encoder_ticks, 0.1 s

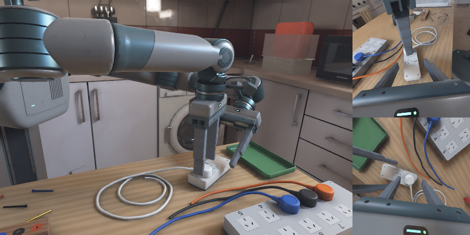R joints 103 21 -104 72 -75 85 -121, 716 -123 70, 0 -1 -100, -18 -98 1, 73. L joints 82 6 -73 32 124 -88 93, 737 -46 48, -29 -73 -61, -93 37 0, 89. Torso joints 543. Camera 791 -654 374, -26 91 -34, 96 29 2
3222,2285,866,2864,1192,3021,670,73,2978,2114,1215,2417,3460,1042,3110,89,543

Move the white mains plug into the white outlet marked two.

3262,2305,881,2845,1213,3070,636,75,3012,2139,1229,2458,3467,1021,3156,90,543
